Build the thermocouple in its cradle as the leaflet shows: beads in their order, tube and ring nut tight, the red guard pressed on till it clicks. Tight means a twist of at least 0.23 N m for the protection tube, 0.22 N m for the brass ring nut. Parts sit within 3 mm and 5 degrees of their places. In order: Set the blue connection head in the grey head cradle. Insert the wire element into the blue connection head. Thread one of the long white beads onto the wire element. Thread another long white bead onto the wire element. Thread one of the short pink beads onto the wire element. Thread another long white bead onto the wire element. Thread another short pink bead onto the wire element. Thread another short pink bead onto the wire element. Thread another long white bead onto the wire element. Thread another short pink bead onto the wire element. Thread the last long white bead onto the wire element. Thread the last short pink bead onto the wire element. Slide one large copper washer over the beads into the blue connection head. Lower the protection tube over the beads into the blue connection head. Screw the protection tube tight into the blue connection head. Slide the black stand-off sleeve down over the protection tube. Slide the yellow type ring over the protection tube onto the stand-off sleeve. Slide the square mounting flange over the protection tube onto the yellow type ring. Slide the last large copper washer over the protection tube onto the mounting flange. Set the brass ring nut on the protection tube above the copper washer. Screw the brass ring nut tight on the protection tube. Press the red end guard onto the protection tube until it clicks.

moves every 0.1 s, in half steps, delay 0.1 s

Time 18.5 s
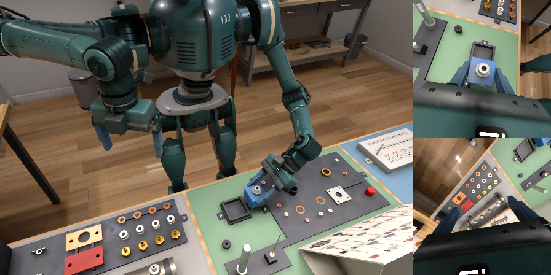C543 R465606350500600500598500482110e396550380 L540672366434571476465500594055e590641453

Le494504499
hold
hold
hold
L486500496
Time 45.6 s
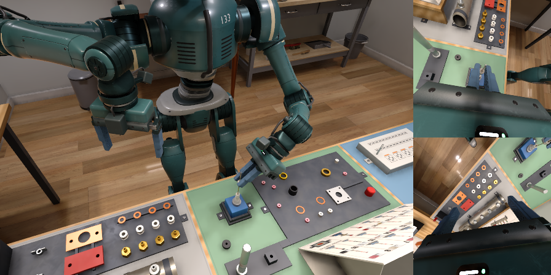C543 R465605350500600500598500482110e396550380 L526652361433570476466500594012e588637440

L500538500
L500520500
L500508500
L500504500500500500510
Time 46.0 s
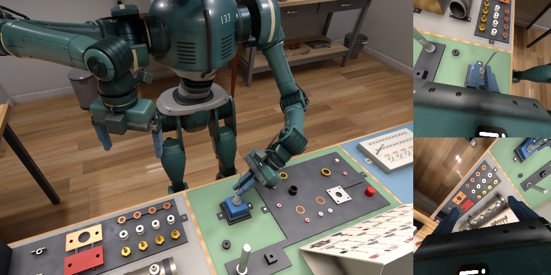C543 R465605350500600500598500482110e396550380 L526661361433571476466500594012e586639443

hold
hold
hold
hold
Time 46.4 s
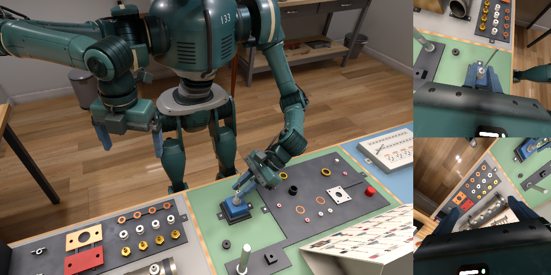C543 R465606350500600500598500482110e396550380 L526662361433570476466500594022e586639443

hold
hold
hold
hold
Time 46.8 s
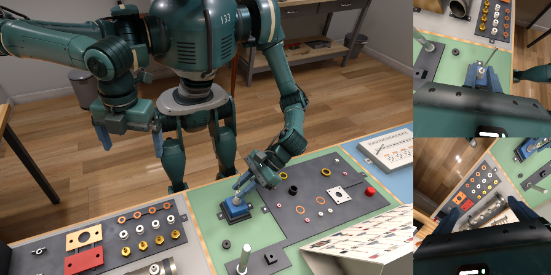C543 R465605350500600500598500482110e396550380 L526662361433571476466500594022e586639443

hold
hold
hold
L515496506
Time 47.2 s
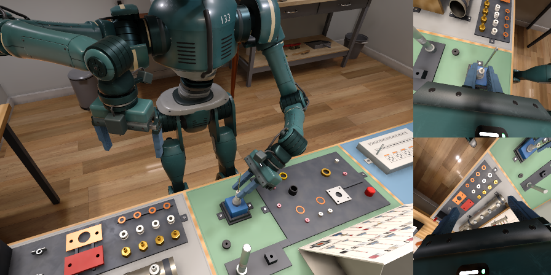C543 R465605350500600500598500482110e396550380 L526662361433571476466500594022e586639443

L535494512500498500508
L557506512500490500500
L573522510500482500500
L584534507500474500500
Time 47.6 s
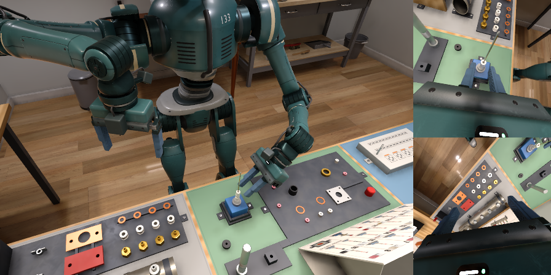C543 R465605350500600500598500482110e396550380 L533662362434571474463500593030e590639447

L588544506500470500500e518508558
L590548504500468500500
L586546504500468500500
L570536502500474498500
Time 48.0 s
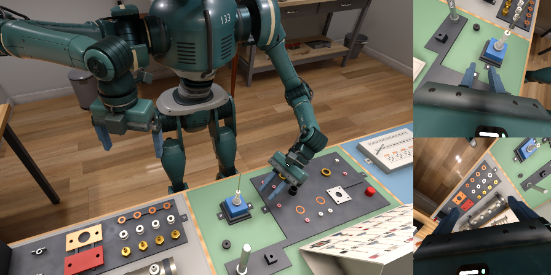C543 R465606350500600500598500482110e396550380 L551671364441570461444500583030e595640459

L550528502500482498500
L530516501500490500500
L514508502500494500500
L506504501
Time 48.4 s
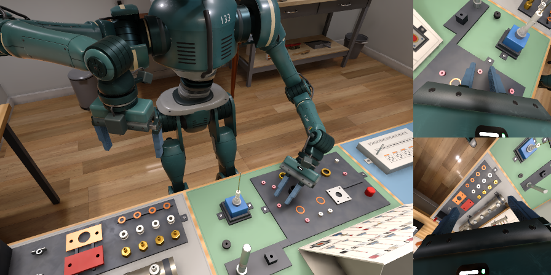C543 R465605350500600500598500482110e396550380 L563677364447571453433500574030e596640465

L504502498
hold
hold
hold
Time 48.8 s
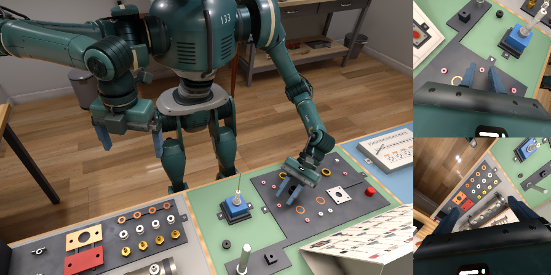C543 R465605350500600500598500482110e396550380 L564677364448571452432500573030e596640465

L494512497500500500492
L489524493
L489528493
L492524495
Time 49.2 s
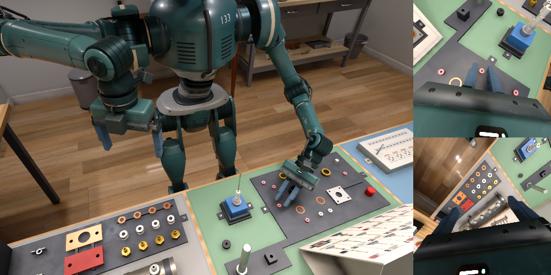C543 R465605350500600500598500482110e396550380 L563681363448571452432500573022e595640465

L496518500
L498510500
L500506500
hold
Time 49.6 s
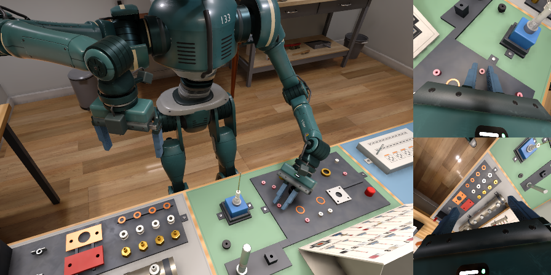C543 R465605350500600500598500482110e396550380 L562684363448571452432500573022e594641464

L500502500
L500500500500500500486
hold
hold
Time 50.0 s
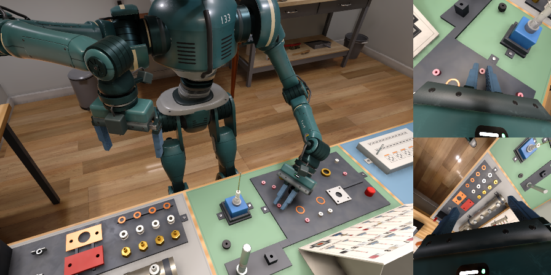C543 R465605350500600500598500482110e396550380 L562684363448571452432500573013e594641464

hold
hold
L500500500500500500495
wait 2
L500482500
L498460500e504498502
L492436501500504500500
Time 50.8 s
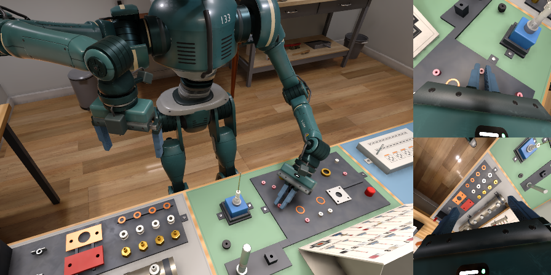C543 R465606350500600500598500482110e396550380 L562683363448571452432500573012e594641464

L479422504500508500500
L467410504500516500500
L457408505500524500500
L453408505500528500500
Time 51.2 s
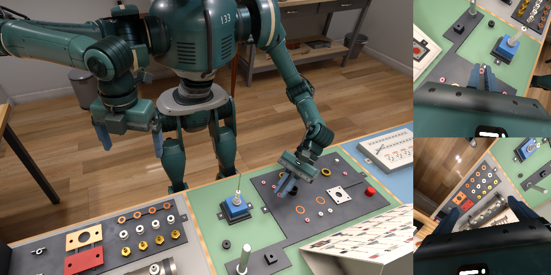C543 R465605350500600500598500482110e396550380 L558667363446571455437500577012e597639462

L453408507500528502500
L451408507502526502500e500480446
L449410504502526500500e495480439
L444426500500524500500
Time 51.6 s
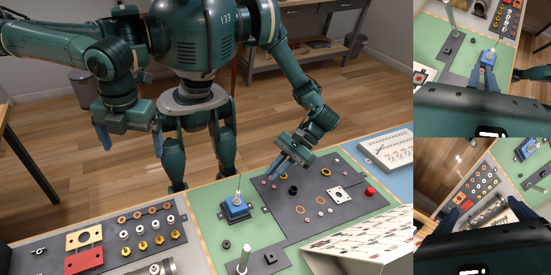C543 R465605350500600500598500482110e396550380 L548647365437571467453500588012e599634451

L440444493500518500500
L443468488500510502500
L451488485
L467498488
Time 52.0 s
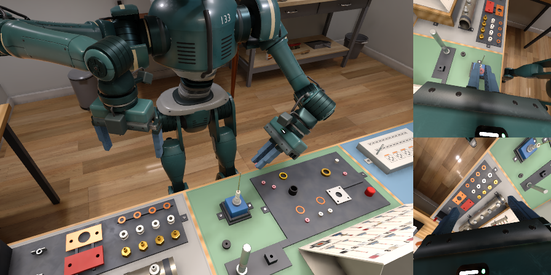C543 R464606350500600500598500482110e396550380 L536634364434571476466500594012e596630439

L483500492
L492502497
L496500498
L498500500
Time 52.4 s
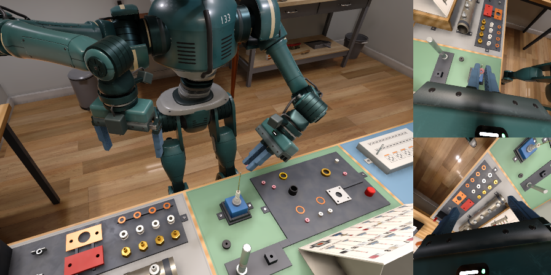C543 R465605350500600500598500482110e396550380 L531634362433570476466500594012e593630436

hold
hold
hold
L488504497
L477506493
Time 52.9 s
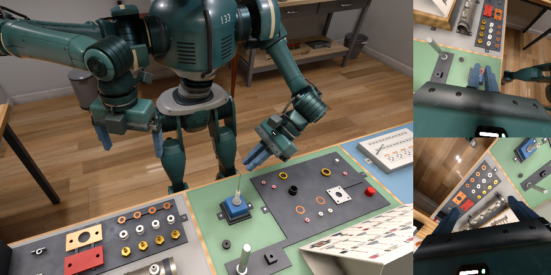C543 R465605350500600500598500482110e396550380 L530634362433570476466500594012e593631436

L477508493
L484508496
L492510499
L498516500
